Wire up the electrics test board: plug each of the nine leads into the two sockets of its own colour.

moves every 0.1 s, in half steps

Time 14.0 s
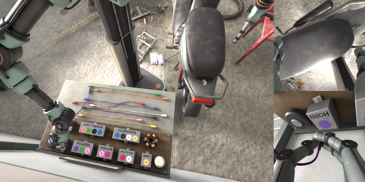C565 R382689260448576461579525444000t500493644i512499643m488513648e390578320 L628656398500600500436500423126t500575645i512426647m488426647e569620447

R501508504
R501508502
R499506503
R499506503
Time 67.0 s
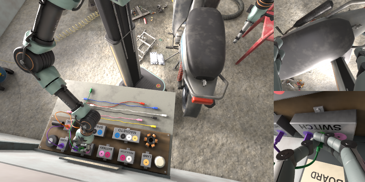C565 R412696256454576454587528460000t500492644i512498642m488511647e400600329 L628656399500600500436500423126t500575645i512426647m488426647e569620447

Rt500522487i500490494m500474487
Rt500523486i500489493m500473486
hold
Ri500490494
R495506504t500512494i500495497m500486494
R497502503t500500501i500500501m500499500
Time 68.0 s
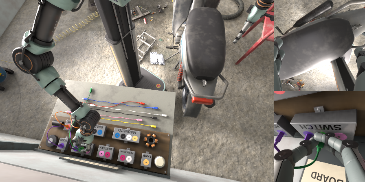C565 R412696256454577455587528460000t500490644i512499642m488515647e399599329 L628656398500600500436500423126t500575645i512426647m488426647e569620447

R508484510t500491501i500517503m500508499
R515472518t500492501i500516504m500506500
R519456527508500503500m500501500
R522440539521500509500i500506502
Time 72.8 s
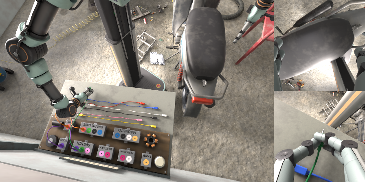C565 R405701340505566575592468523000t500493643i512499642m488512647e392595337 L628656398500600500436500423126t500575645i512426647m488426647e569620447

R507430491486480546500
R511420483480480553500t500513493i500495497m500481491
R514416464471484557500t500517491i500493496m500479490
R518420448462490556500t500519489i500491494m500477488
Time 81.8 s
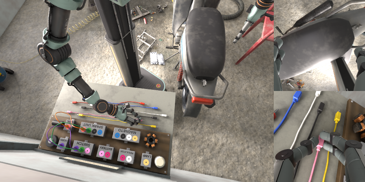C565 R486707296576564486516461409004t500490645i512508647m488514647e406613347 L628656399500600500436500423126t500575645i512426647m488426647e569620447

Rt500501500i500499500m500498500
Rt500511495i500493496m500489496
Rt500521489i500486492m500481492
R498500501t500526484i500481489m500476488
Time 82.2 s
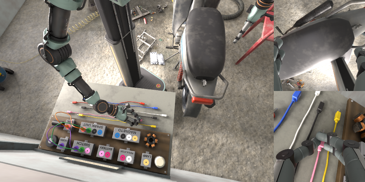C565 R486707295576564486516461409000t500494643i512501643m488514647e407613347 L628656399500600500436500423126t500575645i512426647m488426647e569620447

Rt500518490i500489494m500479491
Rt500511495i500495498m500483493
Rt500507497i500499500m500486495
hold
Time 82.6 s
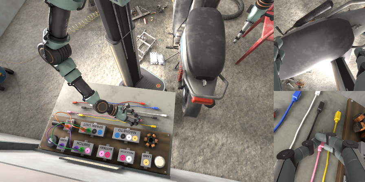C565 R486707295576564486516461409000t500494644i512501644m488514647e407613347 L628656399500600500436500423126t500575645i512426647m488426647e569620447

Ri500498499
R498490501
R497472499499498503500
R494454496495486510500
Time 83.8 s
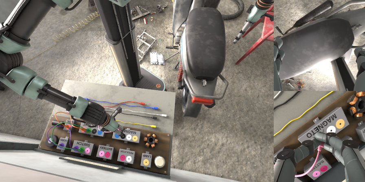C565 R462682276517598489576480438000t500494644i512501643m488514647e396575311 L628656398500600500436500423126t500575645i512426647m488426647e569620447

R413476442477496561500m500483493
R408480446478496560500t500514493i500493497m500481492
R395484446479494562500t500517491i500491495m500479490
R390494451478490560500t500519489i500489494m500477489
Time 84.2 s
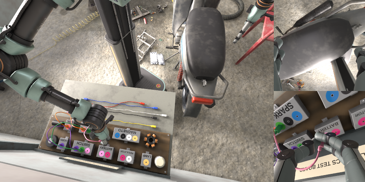C565 R441678263476593474582506443000t500494644i512500643m488514647e397578310 L628656399500600500436500423126t500575645i512426647m488426647e569620447

R389506458479482556500t500521487i500488493m500475487
R401524468481476546500t500522486i500487492m500473486
R421542475483472534500i500487493
R449548485487476522500t500522487
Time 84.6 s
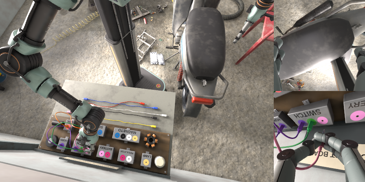C565 R422684255456578457586524455000t500495643i512499642m488514647e397590321 L627656399500600500436500423126t500575645i512426647m488426647e569620447

R472540494492484512500
R487528499
Rt500521487i500490494m500477489
Rt500516491i500494497m500481492
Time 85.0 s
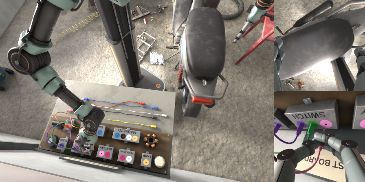C565 R419688254455576453587526459000t500495643i512499643m488514647e399597326 L628656399500600500436500423126t500575645i512426647m488426647e569620447

Rt500510495i500499499m500486495
Rm500487495
Rt500509496i500498499
hold
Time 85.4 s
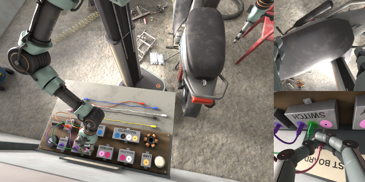C565 R419688255455576453587526459000t500494644i512501643m488515647e399597327 L628656399500600500436500423126t500575645i512426647m488426647e569620447

R501502502497500499500
R501508502496500500500
R499510503
R499508503
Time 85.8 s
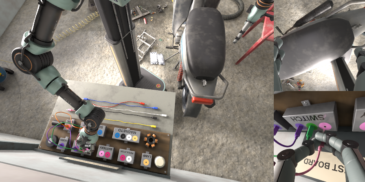C565 R419690254456575451587525458000t500494644i512501644m488514647e399599328 L628656399500600500436500423126t500575645i512426647m488426647e569620447

R498506501
R499508503
R499510503
R501508502
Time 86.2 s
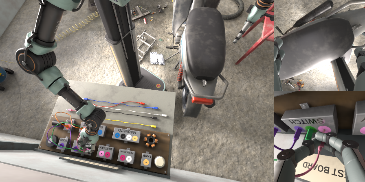C565 R419693254456575451587525458000t500494644i512501644m488514647e401601329 L628656399500600500436500423126t500575645i512426647m488426647e569620447

R501508502
R499510503
R497510503
R496510501
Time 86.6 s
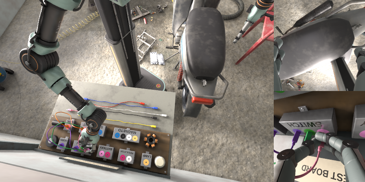C565 R420694255456575451588525458000t500494644i512501644m488514647e402603330 L628656399500600500436500423126t500575645i512426647m488426647e569620447

R494510502t500513494i500495498m500484494
R494512502t500516492i500493497m500482493
R494514502t500518489i500491495m500480491
R494514502t500520488i500489494m500477490
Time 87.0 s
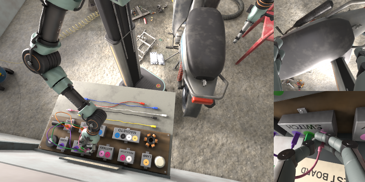C565 R419696254456575451588525458000t500495644i512500643m488514647e403604331 L628656399500600500436500423126t500575645i512426647m488426647e569620447

R494512502t500523486i500487493m500475489
Rt500523485i500487492m500474488
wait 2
R497506503t500520488i500491495m500477490
R499500503t500506496i500503500m500488495
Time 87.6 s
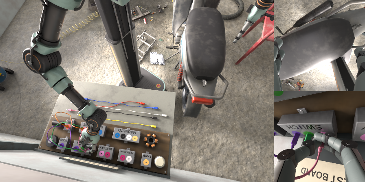C565 R419696254456575450588524458000t500496643i512498642m488514647e403605331 L628656399500600500436500423126t500575645i512426647m488426647e569620447

R499498503t500490501i500516503m500500498
R499498503t500484502i500519504m500505499
R500494504t500483503i500517504m500506500
R504488509t500489502m500506500
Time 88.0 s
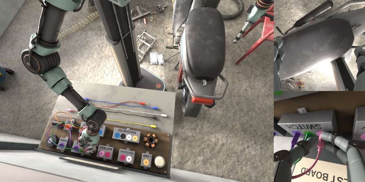C565 R419696254455575451587525458012t500485644i512510645m488517646e403604331 L628656398500600500436500423126t500575645i512426647m488426647e569620447

R510480515t500497501i500509502m500503500
R515468522501498502500m500501500
R515456533509492507500t500501500i500502500m500499500
R514448546520484518500
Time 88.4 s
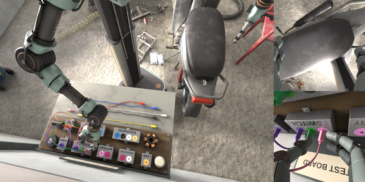C565 R422690259455575452588527461024t500479646i512520647m488521646e399600330 L628656399500600500436500423126t500575645i512426647m488426647e569620447

R507446557534472532500i500499500
R500446566546460542500
R490452573552456546500
R480458576554454545500
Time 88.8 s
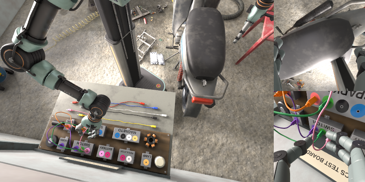C565 R422679272446575462582557497024t500479646i512520647m488520646e395593328 L628656399500600500436500423126t500575645i512426647m488426647e569620447

R469464581556454545500
R461470582555454543500
R453476583558454544500
R445484579557456542500
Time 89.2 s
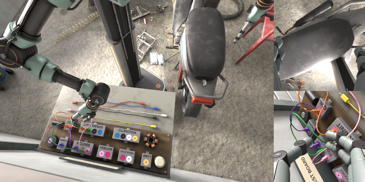C565 R415672289434570472553570548024t500479646i512520647m488520646e391589330 L628656399500600500436500423126t500575645i512426647m488426647e569620447

R436494577558456539500
R423504573564458537500
R418522560567462534500
R411538548570464531500
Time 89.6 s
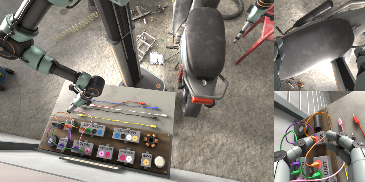C565 R400673304424562480516548586024t500479646i512520647m488520646e387587338 L628656399500600500436500423126t500575645i512426647m488426647e569620447

R414556532573466523500
R421570518577470515500
R438578507577476504500
R457576500571482496500
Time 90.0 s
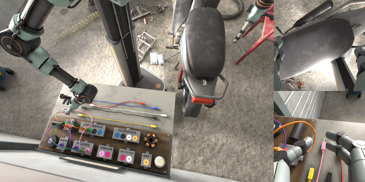C565 R385685309420559493494503600024t500479646i512520647m488520646e389593343 L628656399500600500436500423126t500575645i512426647m488426647e569620447

R473566498561486491500
R486550497547490488500
R493538498531496490500
R496528500515498494500
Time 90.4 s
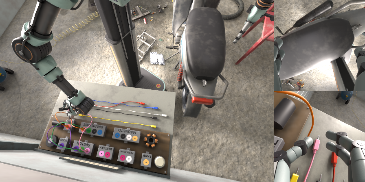C565 R379699309424563513484462591024t500479646i512520647m488520646e395600341 L628656398500600500436500423126t500575645i512426647m488426647e569620447

R499516503
hold
hold
R498498501500500500500
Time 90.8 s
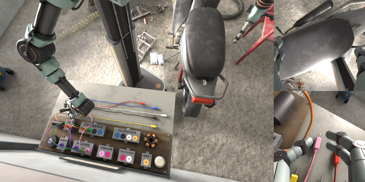C565 R379702309424564514483461590024t500479646i512520647m488520646e396602342 L628656399500600500436500423126t500575645i512426647m488426647e569620447

hold
hold
R501510502t500505500i500495500m500497501
R501520502t500506500i500494500m500496501
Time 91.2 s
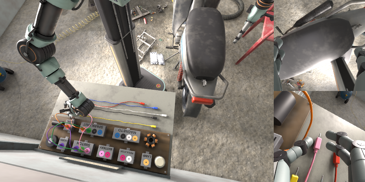C565 R379702309424564514483461590022t500480646i512519647m488519647e397603342 L628656399500600500436500423126t500575645i512426647m488426647e569620447

R501522504t500506500m500495500
R501516502t500506500i500494500m500494500
R501510502499500498500t500506500i500494500m500494500
R501506502t500506500i500494500m500494500
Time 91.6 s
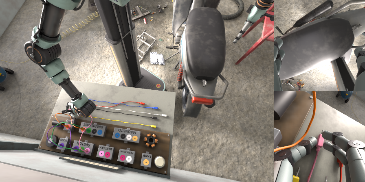C565 R380706309424564514484461590007t500488646i512512647m488513647e400606343 L628656399500600500436500423126t500575645i512426647m488426647e569620447

Rt500505500i500494500m500494500
R497502503t500499500i500494500m500499499
R497502503i500494500
Ri500494499
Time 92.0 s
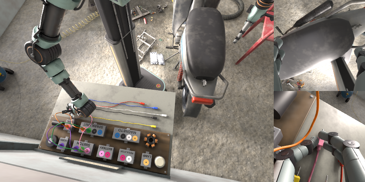C565 R380706309425564514483461591002t500490646i512505647m488513648e400606343 L628656399500600500436500423126t500575645i512426647m488426647e569620447

Rt500506498i500496498m500492498
Rt500517492i500489494m500483494
Rt500526485i500483489m500476489
Rt500527483i500482489m500474487
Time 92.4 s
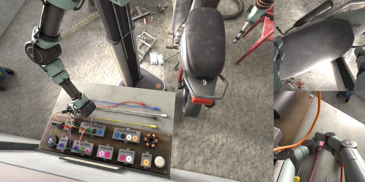C565 R380707309425564514483461591000t500493644i512499644m488513648e400606343 L628656399500600500436500423126t500575645i512426647m488426647e569620447

Ri500484490
Rt500520489i500489494m500478490
R499496503t500514493i500494497m500483493
R501482502498500501500t500510495i500497498m500486494
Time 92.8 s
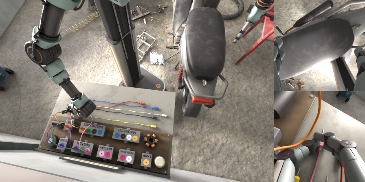C565 R380707309425564514483461590000t500494644i512498644m488513648e400606343 L628656399500600500436500423126t500575645i512426647m488426647e569620447

R501462502493500503500
R508436503480504508500t500511495
R517416506462508513500
R536400505448512510500t500512494i500494497m500484494
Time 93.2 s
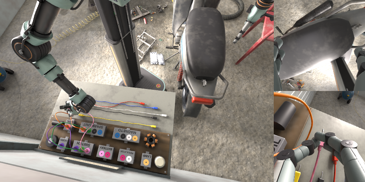C565 R382695309422562507487474596000t500493644i512499644m488513648e392598342 L628656398500600500436500423126t500575645i512426647m488426647e569620447

R555394504439516503500t500515492i500492496m500482492
R576404502438522494500t500518490i500490495m500480491
R594416498437526486500t500520488i500488493m500478489
R603436490438530479500t500523486i500487492m500475488
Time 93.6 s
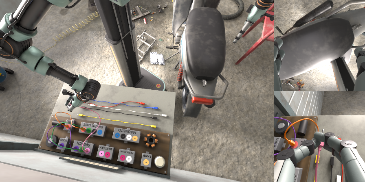C565 R397675309423564490502517598000t500494644i512498644m488513648e386585336 L628656399500600500436500423126t500575645i512426647m488426647e569620447

R610450480438534473500t500524485i500485491m500473487
R612468467438538468500
R608480453439540466500
R598492438442542461500t500522487i500488493m500475488
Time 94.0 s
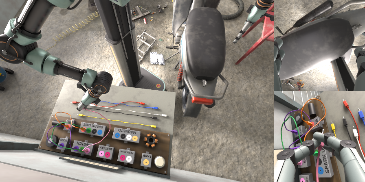C565 R420668301434572478534554577000t500495644i512497643m488513648e390591334 L628656399500600500436500423126t500575645i512426647m488426647e569620447

R588500423441544459500t500516491i500492496m500479491
R568510411443546460500t500515492i500493496m500480491
R555516403445548459500t500512494i500495498m500483493
R543524395446552457500t500515492i500493496m500480491
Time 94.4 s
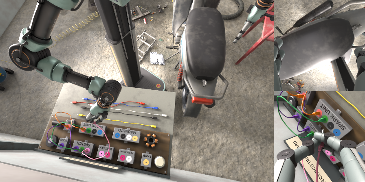C565 R436670282447578467571562533000t500494644i512498644m488514648e398599330 L628656399500600500436500423126t500575645i512426647m488426647e569620447

R532532395447552458500t500518490i500490494m500478490
R519542396447554458500t500521488i500488493m500476489
R510550404451552461500t500523486i500486492m500474487
R501552425460544468500t500524484i500486491m500473486
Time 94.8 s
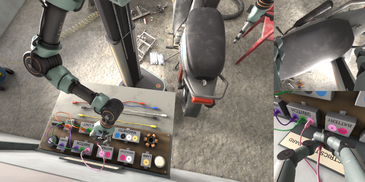C565 R441678260455578457589542482000t500495644i512498643m488513648e406606328 L628656399500600500436500423126t500575645i512426647m488426647e569620447

R493554445466538474500t500524485
R489544468478524483500
R490532485488510492500
R492516497t500521487i500488493m500474487
